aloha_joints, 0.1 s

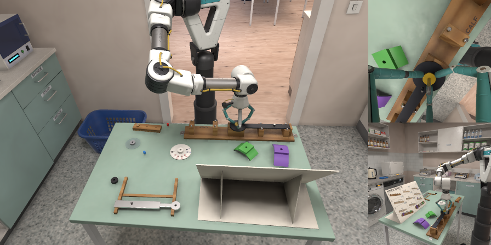R joints 66 24 -98 103 -116 78 109, 360 16 40, -1 0 -100, -90 44 1, 29, tips 0 -21 167, 17 10 168, -18 10 167. Torso joints 500. Base. Camera 1171 -495 877, -74 22 -64, 34 94 -7
[1.153, 0.419, -1.708, 1.789, -2.018, 1.368, 1.894, 0.16, 0.000, -0.021, 0.167, 0.017, 0.010, 0.168, -0.018, 0.010, 0.167, 0.500, 0.000, 0.000, 0.000]

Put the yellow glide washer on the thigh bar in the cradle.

[1.153, 0.419, -1.709, 1.789, -2.018, 1.368, 1.894, 0.20, 0.000, -0.026, 0.167, 0.021, 0.013, 0.168, -0.021, 0.013, 0.167, 0.500, 0.000, 0.000, 0.000]
